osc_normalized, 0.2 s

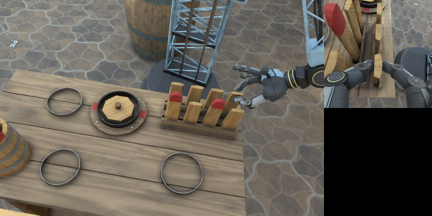R 536 329 930, 10 -70 -71, -96 -24 10, 9, tips 0 -17 175, 30 114 166, 0 15 177, -30 114 166. Base. Camera 1201 246 1630, -56 -18 -81, -39 92 7

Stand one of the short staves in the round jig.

[0.000, 0.000, 0.000, 0.000, 0.000, 0.000, 1.00, 0.000, 0.000, 0.000, 0.000, -0.030, 0.016, 0.000, 0.000, 0.000, 0.000, -0.030, 0.016, 0.000, 0.000, 0.000]
